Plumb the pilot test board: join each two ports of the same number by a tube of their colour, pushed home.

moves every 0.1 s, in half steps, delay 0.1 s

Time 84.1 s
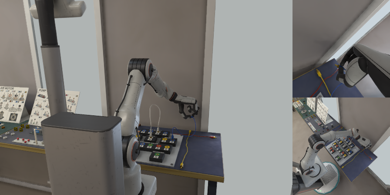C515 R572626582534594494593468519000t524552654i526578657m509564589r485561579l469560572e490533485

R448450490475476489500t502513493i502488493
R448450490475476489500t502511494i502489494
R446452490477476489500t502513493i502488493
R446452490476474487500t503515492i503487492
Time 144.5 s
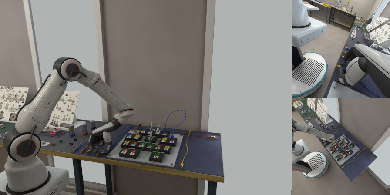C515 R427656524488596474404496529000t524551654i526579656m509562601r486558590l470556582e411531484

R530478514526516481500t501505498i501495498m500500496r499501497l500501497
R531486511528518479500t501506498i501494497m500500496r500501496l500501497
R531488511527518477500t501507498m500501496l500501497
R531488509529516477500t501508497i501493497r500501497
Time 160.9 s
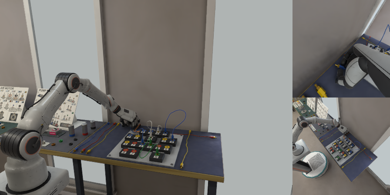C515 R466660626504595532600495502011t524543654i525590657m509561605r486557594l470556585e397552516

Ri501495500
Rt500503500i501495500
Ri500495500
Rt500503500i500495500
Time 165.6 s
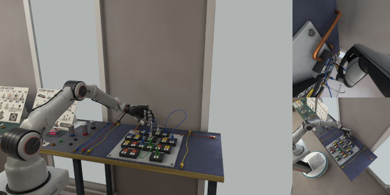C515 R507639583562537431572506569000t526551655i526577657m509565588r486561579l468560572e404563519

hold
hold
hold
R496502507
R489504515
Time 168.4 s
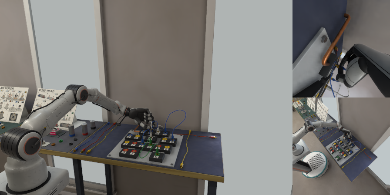C515 R506645584562534429572510568000t525551655i526577657m509564589r486561579l468560572e404569522

Rt502512494i502490494
Rt502514493i502488493
Rt503518491i503484491m500499501l501499501
R499504496t504528483i505475483r500499501
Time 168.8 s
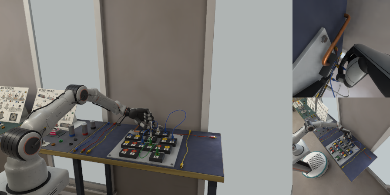C515 R506645584562534429572510568000t525551655i526577657m509564589r486561579l468560572e404569522

R499506496t505534478i507470477r500500501
R499510494i507469477l501500500
R497512495t506534478i507468477m500500499r500501499
R497514495
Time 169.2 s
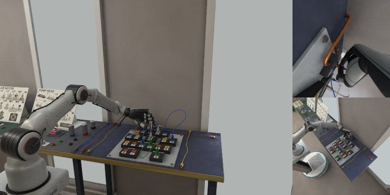C515 R506645584562534429572509568000t525552655i526578657m509563590r486561580l469559573e405569522

R496518493
hold
hold
R499506496t505526484i506474483
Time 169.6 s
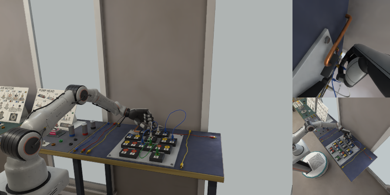C515 R506646584562534429572509568000t525552655i526578658m509563589r486561580l469559572e404570522

R500500498t502509495i502490495
R500498498t500499500i500501500
R500496498502500501500t500499500
R499490496512500509500t500498500i500502500
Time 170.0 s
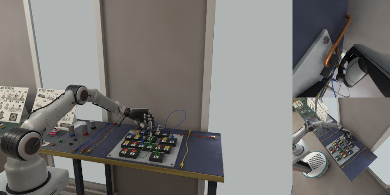C515 R506646584562534429572510568000t525551655i526578658m509563589r486561580l469559572e404570522

R503486493525500517500t500498500i500503500
R504480491531502519500t500494500i499507500m500499503r500499502l500499502
R504480491532502521500t500493499i499509499m500499508r500500505l500500504
R503478493532502521500t500496500m500499508r500497508l500498504
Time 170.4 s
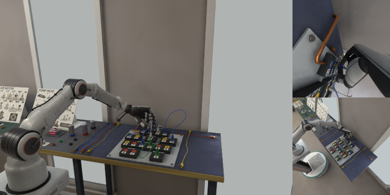C515 R506644583557553437572506569005t525547655i525584658m509563591r486561581l469559574e405561517

R503480493532502521500t499500500i500502499m499500509r500499504l501497508
R501482494529502518500m499500508r500496506l501498506
R501484494522502515500m500500507r500498507l500501504
R499488496515502511500m500500503r500498505l501500503
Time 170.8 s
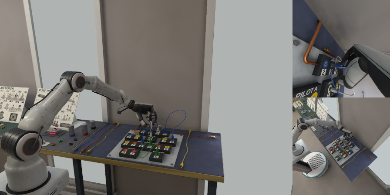C515 R506642583547572450572501569009t524545655i525588657m509562602r486557589l469556582e406550509

R501490496m500500502r500500503
R499496496502500501500
Rl500499501
hold
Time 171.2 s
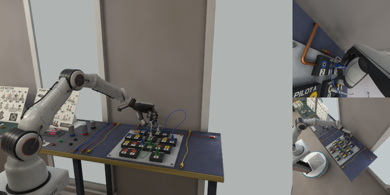C515 R506641583544576453572500569008t524545655i525588657m509562605r486557593l470556584e407547507

hold
R492510500496500493500t500495500i499505500
R485524499492500483500
R484534502491500478500
R490534500491502478500
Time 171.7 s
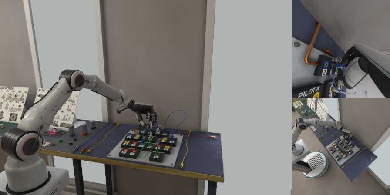C515 R505643583548573451572498569014t524542655i525592657m509562605r486557593l469555584e406548508

R494530499492500485500
R500522498496500493500
R509510494
R520504491
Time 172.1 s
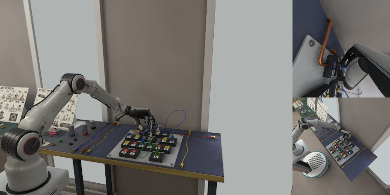C515 R504649583556564447572493569016t524541655i524593657m509562605r486557593l469555584e405553513

R526500490
R528500489
R528500489
R528500487m500501503
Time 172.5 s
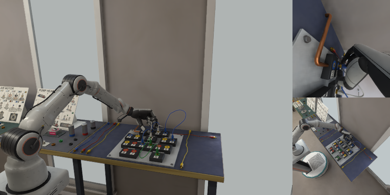C515 R509650582556564447572493569015t524541655i524593657m509561603r486557593l469555584e407555513

R520498489r499501501
R514498491m500501505
Rt501500500m499502507
hold
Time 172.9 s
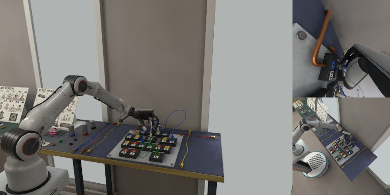C515 R511650582557563447572493569015t523540655i524593657m509560601r486557594l469555585e408555513

R512496491t501503500i500497500m499503506
R510484491503500505500t501505500i501495500m500502504
R508470492505500511500i501495500
R493462497508502519500
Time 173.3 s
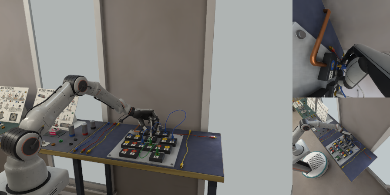C515 R512649581557563448572493569012t524542655i524591657m509561605r485557594l469555585e408555512

R479460505509500520500t500497500
R474464510509500519500t501510495i502488494m500500498r500500497l501501498
R475476508508500517500t500499500i500499500m500501500r501500500l501500500
R483488506t500504499i500496499r500500499l501500500
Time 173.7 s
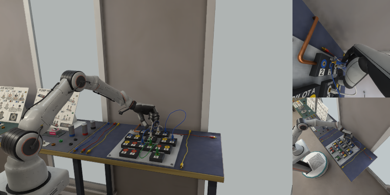C515 R509642582548573452572498569007t525545654i526586656m509562605r485557594l469555584e407548508

Rt499497503i498506503m500500501r500500501l500500501
Ri499503501
hold
Rt500499500
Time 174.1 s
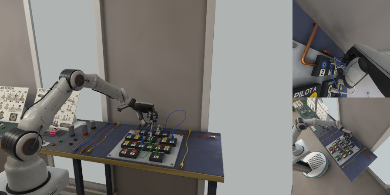C515 R506641583545576453572500569006t524547655i525586656m509562605r486557594l470556584e406547507

hold
Rt500504500i500497500
R499496496t500506500i501495500
R499494496t500505500
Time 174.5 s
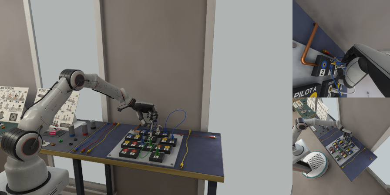C515 R506641583545576453572500569004t524548655i525586657m509562605r486557594l469556584e406547507

R497492497t500504500i501495500
R493492497500500502500i500495500
R484490502503502503500t500503500i500495500
R471488507505504505500t500503500i500495500
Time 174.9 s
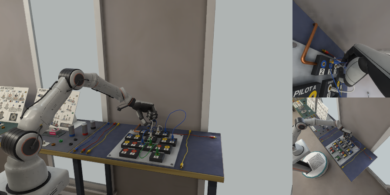C515 R505640583544577453573500569000t524553655i526580657m509562605r486557594l469556584e406546506

R456488512511506510500t500504500i501495500
R443490518518510514500t500504499i501494499
R435492519521512520500t500505499i501494498
R431496522521512520500t500501499i500498499
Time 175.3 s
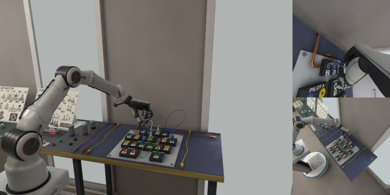C515 R495638587535584460576499565000t524555656i526576658m509561605r486557594l469556584e403543505

R431500520523512519500t501507496i501493496m500500499r500500498l501500499
R431500520525512519500t502513493i503487492m500500496r500500496l501501496
R431500520525512519500t503518490i504483489m500500495r500500496
R435500519523512517500t502517491m500500495r500500496l501501496
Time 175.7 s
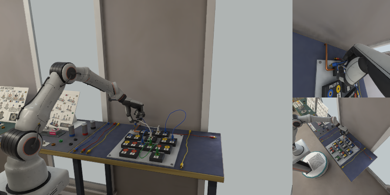C515 R479639592520594473582499558000t525556655i528575657m509562602r486557591l470556582e399538502

R444502517520510516500m500500495r500500496l501501497
R451498520515506513500i503484491m500500496r500501496l501501497
R464494521510504508500m500500496r500501496l500501497
Rt505516491i504483491m500500496r500501496l500501497
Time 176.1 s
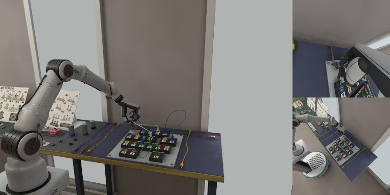C515 R471641594509598484586500551000t520559655i527574656m509562596r486558586l470558578e396534499

Rt506515491m500500496r500501496l500501497
Rm500500496r500501496l500501497
Rt507516490i504483489m500501497l500501497
Rr499502498
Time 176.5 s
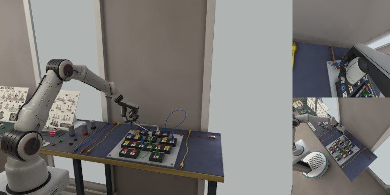C515 R470641594508599485586501551000t519559655i527574657m509562591r486559581l469559574e396534499

Rm500502498r499502498
hold
Rr500501499
hold
